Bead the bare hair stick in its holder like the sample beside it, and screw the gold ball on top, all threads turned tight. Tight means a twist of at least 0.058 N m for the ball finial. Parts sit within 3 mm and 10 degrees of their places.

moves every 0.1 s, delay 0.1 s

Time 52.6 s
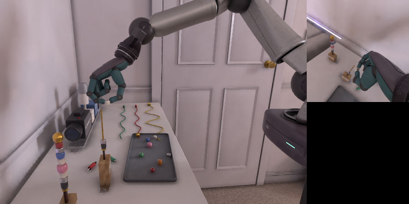C516 R464543384507596475403500475003t518534606i518558608m507545563r490542556l478542551e566467435

R492501500
hold
hold
hold
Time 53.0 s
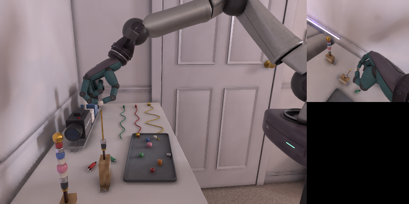C516 R461543384506597475403500475003t518534606i518558608m507545563r490542556l478542551e565468434

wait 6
R502499497
R503499494
R504499490
R505500489
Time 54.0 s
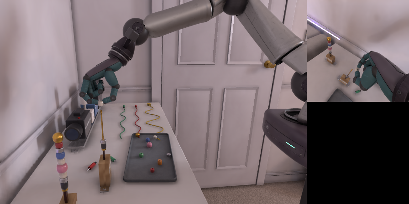C516 R462543383506597475403500475003t518534606i518558608m507545563r490542556l478542551e565468434

R504501491
R503503494
R502505497
R502506499
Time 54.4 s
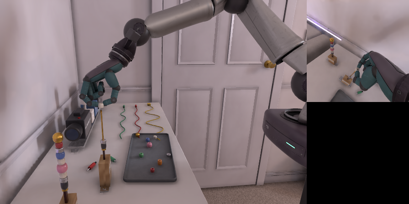C516 R463544380506597475403500475003t518534606i518558608m507545563r490542556l478542551e564466432

R501505500
R501504500
hold
hold
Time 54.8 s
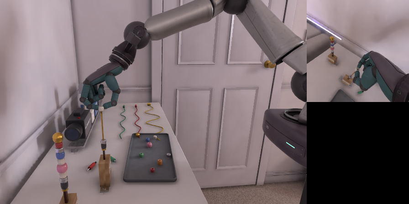C516 R463546380506597475403500475003t518534606i518558608m507545563r490542556l478542551e564467432

R501500500
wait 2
R501503500499500500500
R501507500497500499500
R501513501494500498500
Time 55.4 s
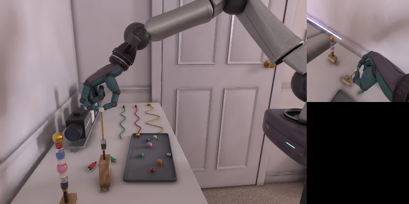C516 R463547380506596474403500475003t518534606i518558608m507545563r490542556l478542551e564467432

R501516501492500498500e493521520
R501519502490501498500
R501521502489501498500
R501526501491500498500
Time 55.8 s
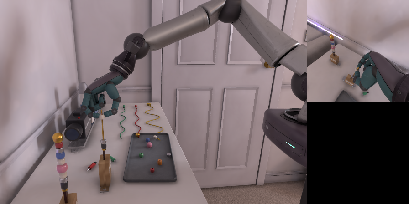C516 R463554380509593463403500476003t518534606i518558608m507545563r490542556l478542551e561475440

R501530500
R501529499
R501525499
R501518500
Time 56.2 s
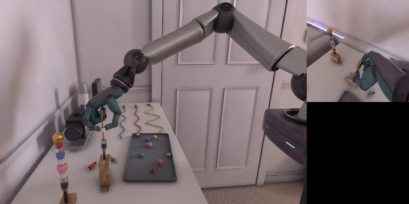C516 R463562380510591459403500475003t518534606i518558608m507545563r490542556l478542551e559481443

R501512500t501504498i501495497r500501500
R501506500t500501499i500498499r500501500
Rt500499500i500501500r500499500
Rt500496500i500503500r500499500
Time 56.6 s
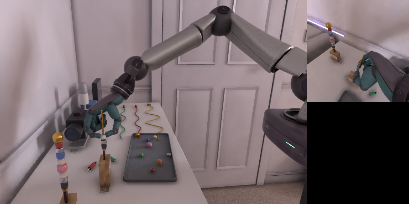C516 R463567380510591459403500475003t518533606i518558608m507545563r490543556l478542551e557484444

Rt500494501i500505500
Rt499491501i499510499m500499505r500499504l501498504
Rt499495501i499508500m500499506r500499503l500499503
Rt499498500i499505500m500500506r500499507l501498506
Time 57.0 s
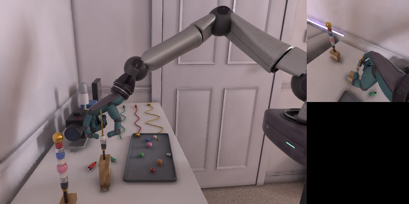C516 R463567380510591459403500475014t518526607i518566608m507544565r490541558l478541553e557484444

Rt500501499m500500506l500499503
Rm500500506l500500503
Rr500500502l500500502
Rr500500502
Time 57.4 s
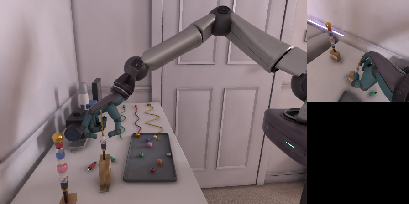C516 R463567380510591459403500475015t517526606i517568608m507544574r490540564l478540558e557484444

Rr500500502
Rl501500501
R501499501t500499500i500501500r500500501l501500501
R500499506
R499499514
R500499528500501500500
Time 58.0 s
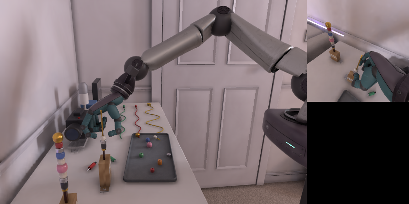C516 R463567381510591459403500475016t517525606i517569608m507544574r490540566l479539559e557484444

R504500542501503500500
R514503553503506500500
R524507556504508501500
R533511556505511501500
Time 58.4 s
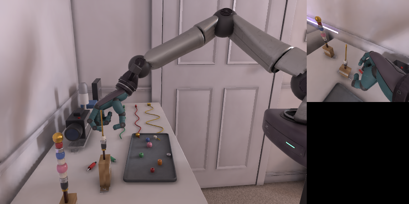C516 R465567395508592461402500480017t517525606i517569608m507544574r490540566l479539559e562485449

R538513553506512501500
R541515551507513501500
R543517549507512500500
R544520546507512500500
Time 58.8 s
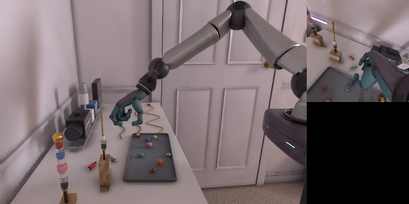C516 R478572414502594467400500494017t517525606i517569608m507544574r490540566l479539559e575478453

R543523544506511500500
R539527538505509500500
R533530531504507500500
R524531520
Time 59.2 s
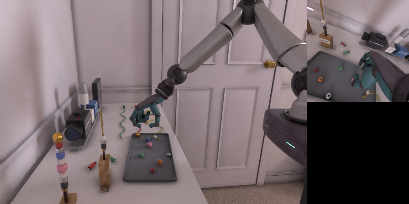C516 R492581429498596473400499507017t517525606i517569608m507544574r490540566l479539559e586473454

R515530510
R508524503
R503516500
R501508499
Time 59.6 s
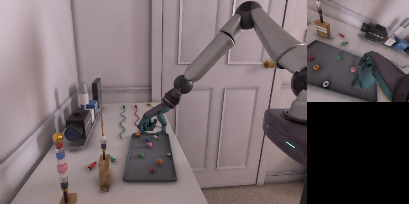C516 R497591433497597474400500509017t517525606i517569608m507544574r490540566l479539559e586477458

hold
hold
hold
R499502498500501500500
R496505496
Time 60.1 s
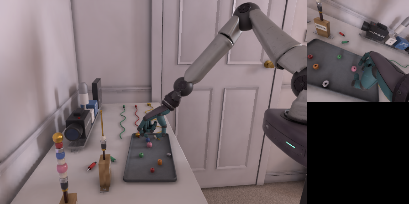C516 R497592433497597474400500509017t517525606i517569608m507544574r490540566l479539559e585479458

R494511494
R493514494
R496516495
R498514497
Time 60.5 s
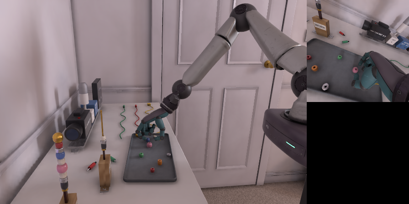C516 R495595431497597474400500510017t517525606i517569608m507544574r490540566l479539559e581480457

R500510498
R501506500
hold
hold
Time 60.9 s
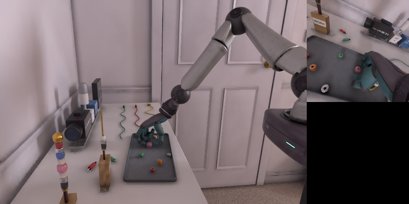C516 R494600431497597474400500510017t517525606i517569608m507544574r490540566l479539559e578483458

hold
Rt500505500i500495500
hold
Ri501495500
Ri501495500
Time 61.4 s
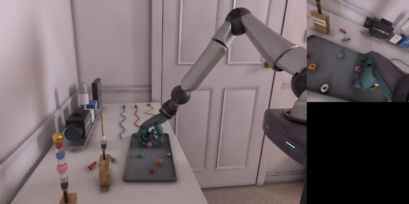C516 R494600431497597474400500510012t517528606i517566608m507544574r490540566l479539559e578483458

Rt500501500i501495500
Rt500497500i501495500
Rt500499499i500499499
Rt500503498i500498498m500500498r500500498l500500499
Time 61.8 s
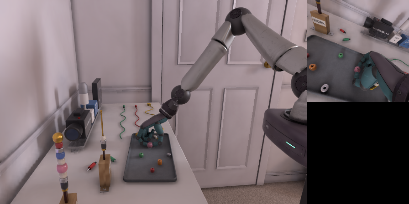C516 R494600431497597474400500510009t517529606i518561608m507544574r490540566l479539559e578483458

Rt500507497i500497497m500500497r500500497l500500497
Rt500505498m500500497l501500497
Rt501505499i501494498m500500497r500500497
Ri501493498m500500497r500500497l501501498
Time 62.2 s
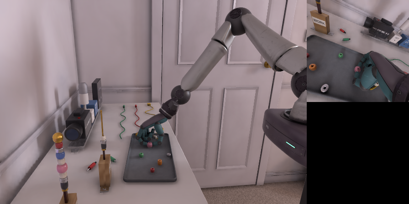C516 R494600431497597474400500510007t517531605i518562607m507544571r490540563l479539557e578483458

Rm500500497l500500498
Rm500500497r500500497l500500498
Rm500500497l500500498
hold
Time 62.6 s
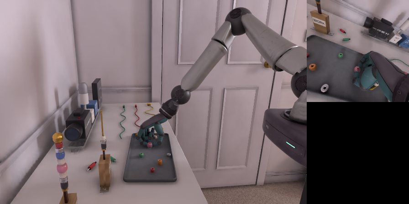C516 R494600431497597474400500510007t518531606i518561608m507544568r490540561l479540554e578483458

R500496499t499505497m500500497r500501497l500501498
R500491499
R499479497500499500500
R498465494500498500500m500501498r500501499l500501499
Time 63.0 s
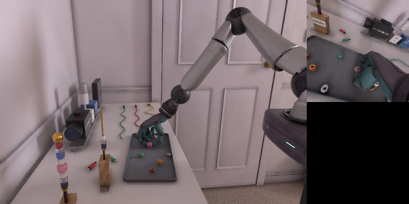C516 R494599431497597474400500510006t518531606i518561608m507544564r490541557l478541552e578482458

R493453488500496500500
R488445480500494500500
R483444473500493500500r499501499
R480444469500491500500e505482485
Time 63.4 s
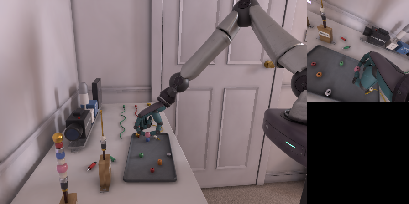C516 R491582426499597474400500505007t518531606i518561608m507545563r490542557l478542551e583472452

R478446466500490500500e501487488
R476448464500489500500
R475450463500489500500
R474452461500489500500
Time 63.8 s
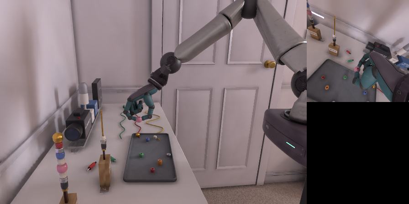C516 R484566416501597475400500495007t518531606i518561608m507545563r489542556l478542551e583468448

R473455459499489500500
R472458457499490500500
R472464456499492500500
R472471457500494500500
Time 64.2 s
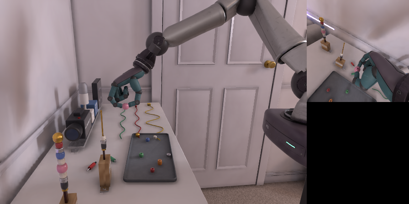C516 R475550402505597475402500481007t518531606i518561608m507545563r489542556l478542551e578467444

R475480461500496501500
R478490467
R484497476
R489500483
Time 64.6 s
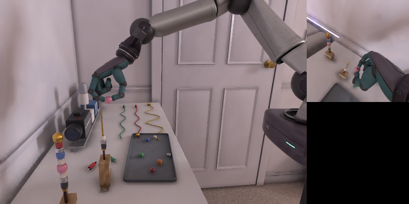C516 R465543389506597475403500476007t518531606i518561608m507545563r489542556l478542551e569467437

R494500490500500500500
hold
hold
hold
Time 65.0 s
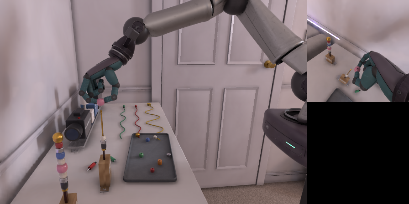C516 R462543384506597475403500476007t518531606i518561608m507545563r489542556l478542551e565467434

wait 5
R502500498
R503500495
R504500490
R505500488
R504502490
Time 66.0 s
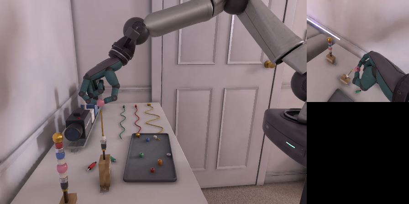C516 R462543383506597475403500475007t518531606i518561608m507545563r489542556l478542551e565467433

R503504494
R502505498
R501505499
R501505500
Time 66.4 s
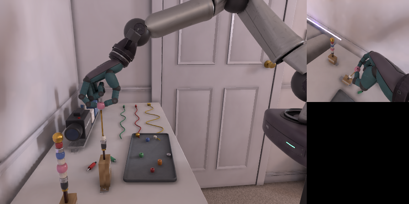C516 R463545380506597475403500476007t518531606i518561608m507545563r489542556l478542551e564466432

R501504500
hold
hold
hold
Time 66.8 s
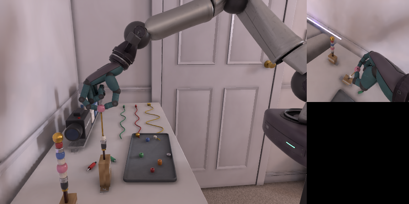C516 R463546380506597475403500476007t518531606i518561608m507545563r489542556l478542551e564467432

R501503500499500500500
R501507500497500499500
R501512501495500499500
R501514501493500498500
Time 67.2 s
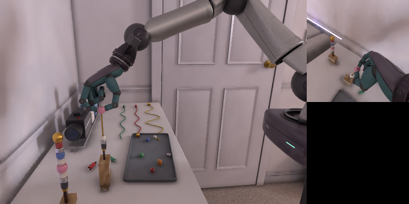C516 R463548380507596472403500476007t518531606i518561608m507545563r489542556l478542551e563468434

R501516501491500498500
R501518501490500497500
R501521501491500498500e492528522
R501523500493500499500
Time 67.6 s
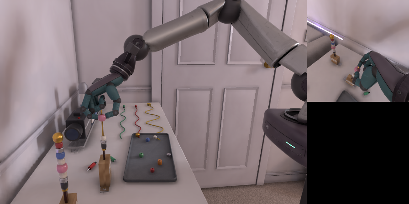C516 R463553380510593463403500475007t518531606i518561608m507545563r489542556l478542551e561474438

R501524501496500499500
R501521500
R501515500
R501509500t499503498i501494497
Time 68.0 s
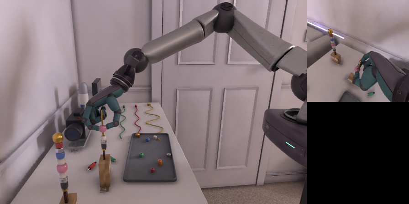C516 R463561380511591459403500475007t518531606i518561608m507545563r489542556l478542551e559481443

R501504500t500501499i501498499
Rt500499500i500501500
Rt500496500i499503500
Rt500494500i499505499
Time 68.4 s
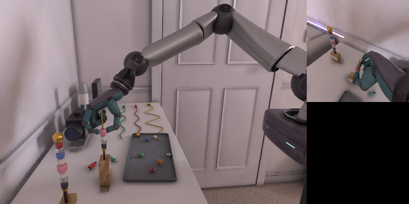C516 R463563380511591459403500475008t517531606i518563609m507545563r489542556l478542551e558482444

Rt500493501i499508499m500499505r500500503l501498502
Rt499496500i499505499m500499506r500499504l501497503
Rt500499500m500500506r500498507l500499504
Rm499500506l500499503
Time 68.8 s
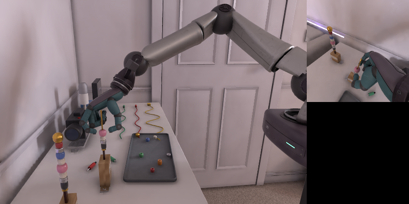C516 R463563380511591459403500475018t517524607i517570607m507544567r490541559l479539553e558482444

Rt500501500m499500505r500500504
Rm500499504r500500502l501500502
Rm500500503r500500502l501500502
Rr500500502
Rl500500502
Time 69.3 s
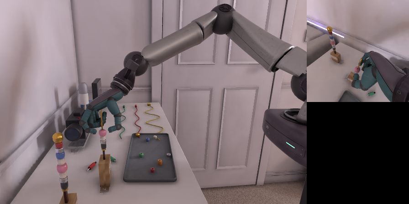C516 R463563380511591459403500475017t517525607i517569607m506544574r490540565l479539557e558482444

R501500501t500503500i500497501l500500502
R500499505t500502499i500498500m500500499
R499499513t500503500i500497500m500499500
R500499527500501500500t500502499i500498499m500500499
R503501540500503500500t500501500i500499500m500500501
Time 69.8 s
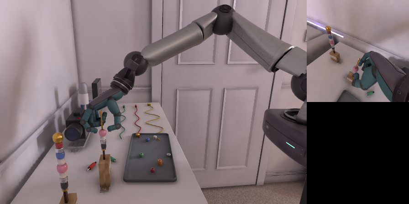C516 R463563384511591459403500476012t517528606i517567608m506543574r490541566l478539559e559483446

R511504551500507500500i500498499m500501500
R519507556500510501500t500498500i500500501m500500501
R526509557500512500500t500501499i500497499m500500499
R531511556500514500500t501500500i500500501m500500501
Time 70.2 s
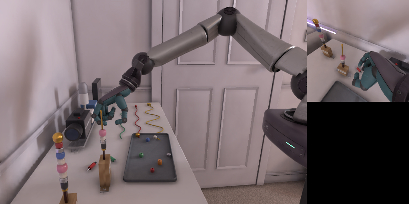C516 R467565399507591458401500484012t517527606i517566608m506544574r490541566l478539559e566484451

R533513554500515500500t500500501
R536515553500516500500i500501500m500500501
R537515553500517500500
R538516552500517500500
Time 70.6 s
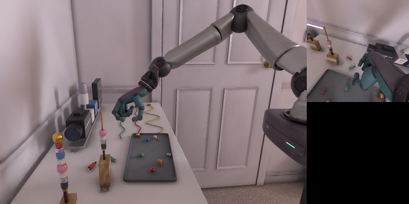C516 R479570421498591458400500505012t517528607i518566608m506543575r490541566l478539559e583480458

R538518550500517500500
R538520549500516500500
R537521548501515500500
R537523546501513500500
